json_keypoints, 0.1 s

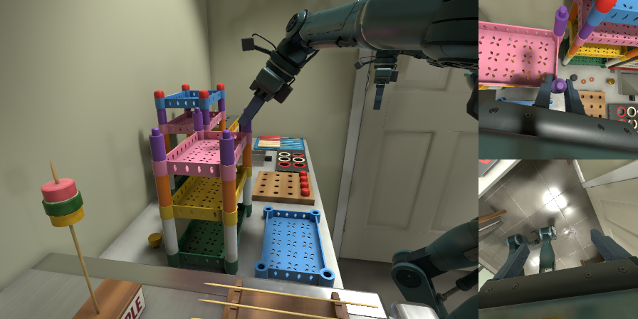R 347 -288 233, 0 0 -100, 0 -100 0, 110. L 606 247 260, 57 10 -82, 17 -99 0, 22. Base. Camera 348 751 379, 45 -82 -36, -88 -48 -2
{"right": {"points": [346.9, -288.2, 353.4, 347.0, -223.2, 233.4, 347.0, -353.2, 233.4]}, "left": {"points": [538.4, 234.7, 357.9, 609.9, 226.0, 259.7, 602.7, 267.4, 259.8]}, "base": [0.0, 0.0, 0.000]}

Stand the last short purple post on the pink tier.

{"right": {"points": [347.2, -288.1, 353.3, 347.2, -223.1, 233.3, 347.2, -353.1, 233.3]}, "left": {"points": [538.4, 234.7, 357.0, 611.1, 218.9, 258.7, 601.5, 274.4, 258.9]}, "base": [-0.1, 0.1, 0.000]}
